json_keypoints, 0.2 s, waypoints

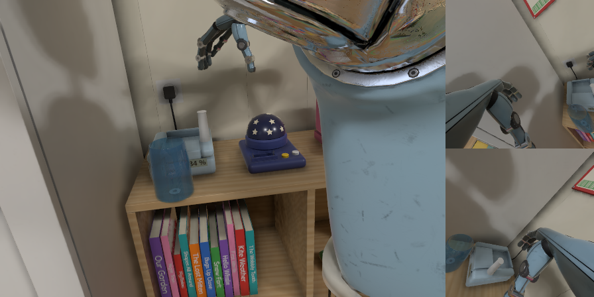R 474 -215 269, 7 1 -100, 99 15 7, 108, tips 16 23 126, 25 155 127, 7 155 127, -11 156 122, -28 156 103. L 419 106 430, 0 0 -100, -100 0 0, 108, tips 16 -23 126, 25 -155 127, 6 -155 127, -11 -156 122, -28 -156 103. Camera -1 348 343, 63 -69 -36, -76 -64 -9
{"right": {"points": [465.9, -215.8, 389.1, 410.8, -224.2, 265.0, 537.0, -204.9, 273.6], "thumb": [16.1, 22.8, 126.3], "index": [24.9, 155.2, 127.3], "middle": [6.5, 155.1, 127.3], "ring": [-11.4, 155.8, 122.5], "little": [-28.0, 155.9, 103.0]}, "left": {"points": [419.3, 106.2, 550.0, 355.3, 106.4, 430.0, 483.3, 106.5, 430.0], "thumb": [16.1, -22.9, 126.3], "index": [24.9, -155.2, 127.3], "middle": [6.5, -155.1, 127.3], "ring": [-11.3, -155.8, 122.4], "little": [-27.9, -155.7, 103.1]}}

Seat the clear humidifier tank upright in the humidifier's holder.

{"right": {"points": [471.3, -167.8, 369.4, 421.6, -177.1, 243.1, 546.0, -150.4, 257.1]}, "left": {"points": [419.4, 106.5, 550.1, 355.4, 106.4, 430.1, 483.4, 106.5, 430.1]}}
